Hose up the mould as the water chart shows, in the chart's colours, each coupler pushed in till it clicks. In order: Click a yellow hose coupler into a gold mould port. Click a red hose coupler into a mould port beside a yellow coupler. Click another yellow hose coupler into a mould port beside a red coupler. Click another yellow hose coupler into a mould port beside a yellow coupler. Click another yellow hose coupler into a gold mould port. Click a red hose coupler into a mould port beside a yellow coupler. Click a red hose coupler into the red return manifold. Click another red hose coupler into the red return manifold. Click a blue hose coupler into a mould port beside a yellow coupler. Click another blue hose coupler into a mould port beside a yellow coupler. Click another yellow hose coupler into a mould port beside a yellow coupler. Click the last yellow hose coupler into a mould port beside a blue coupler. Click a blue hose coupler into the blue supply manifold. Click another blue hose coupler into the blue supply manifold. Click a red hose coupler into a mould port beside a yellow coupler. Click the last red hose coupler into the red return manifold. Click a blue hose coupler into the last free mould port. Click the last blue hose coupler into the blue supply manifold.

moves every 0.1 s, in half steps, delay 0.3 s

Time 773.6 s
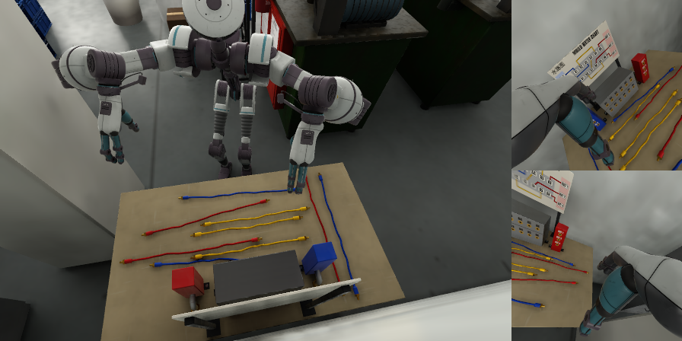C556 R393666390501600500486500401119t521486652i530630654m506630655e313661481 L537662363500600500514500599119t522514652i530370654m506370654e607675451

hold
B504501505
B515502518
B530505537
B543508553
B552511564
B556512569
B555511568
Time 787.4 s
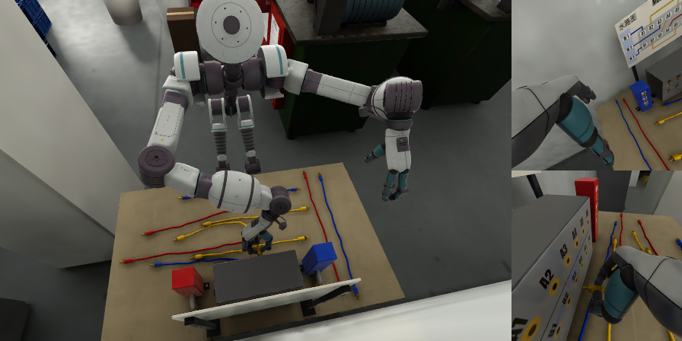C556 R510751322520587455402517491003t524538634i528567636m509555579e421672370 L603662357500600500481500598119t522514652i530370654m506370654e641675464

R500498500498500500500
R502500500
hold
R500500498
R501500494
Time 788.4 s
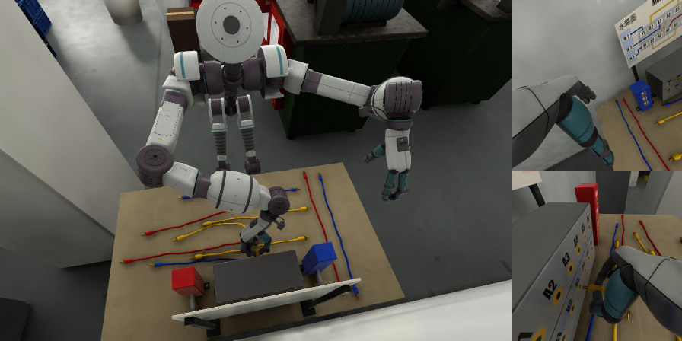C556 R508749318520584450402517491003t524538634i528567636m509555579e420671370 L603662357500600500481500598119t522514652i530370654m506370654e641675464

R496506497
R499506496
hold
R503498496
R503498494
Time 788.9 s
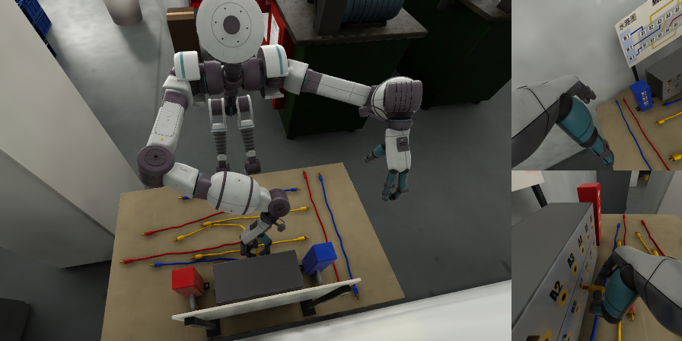C556 R508750316520584449402517491003t524538634i528567636m509555579e420671370 L603662357500600500481500598119t522514652i530370654m506370654e641675464

R503498494
R503498494
hold
hold
hold
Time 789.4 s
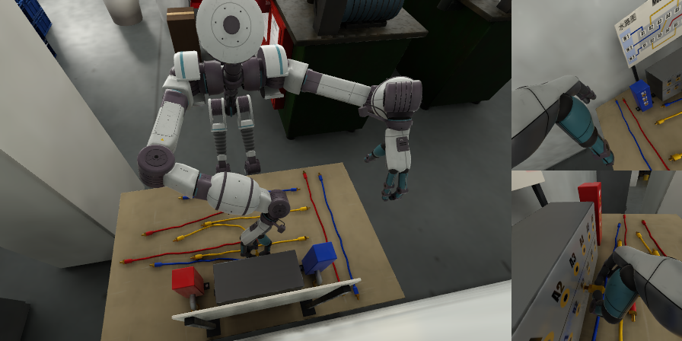C556 R508750316519584449402517491003t523538634i528567636m509555579e421672370 L603662357500600500481500598119t522514652i530370654m506370654e641675464

R504500491
R505500485
R506498479
R506498479
R508498477
R510496478
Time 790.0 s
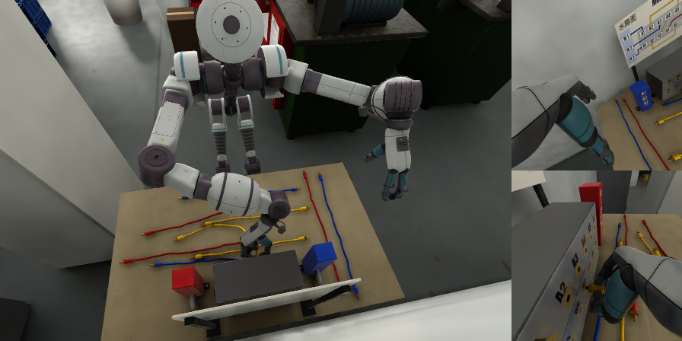C556 R509750314519584449402517491002t523539634i528567636m509555579e421672370 L603662358500600500481500598119t522514652i530370654m506370654e641675464

R508498479
R506502481i504477486m500501500
R504508480
R503510484
hold
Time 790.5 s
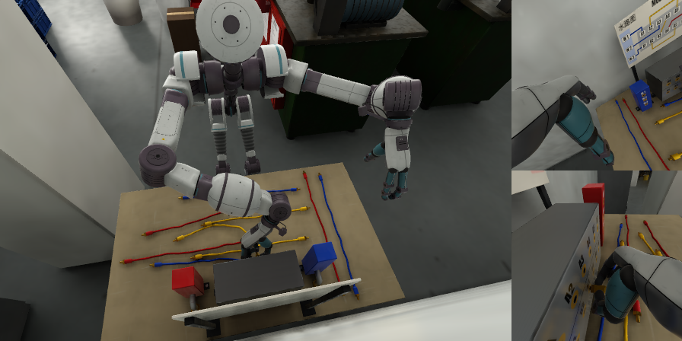C556 R509749313520584449402517491001t519540633i528569637m509555579e422672370 L603661358500600500481500598119t522514652i530370654m506370654e641675464

R501508486
R503504486
R505500487
R504502491
R503504496
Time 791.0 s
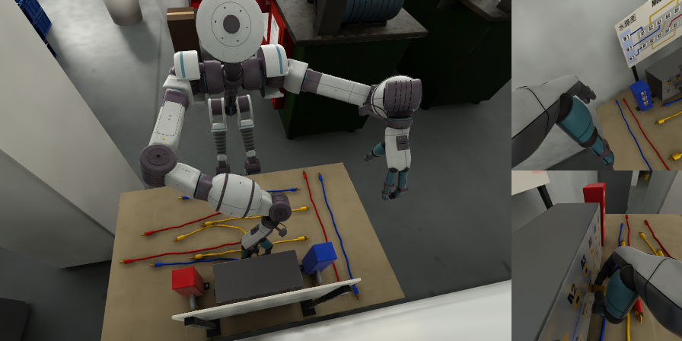C556 R509749312520584449402517491002t519540633i528568637m509556579e422672370 L603661358500600500481500598119t522514652i530370654m506370654e641675464

R500504500
R500504502
R502504502
hold
hold
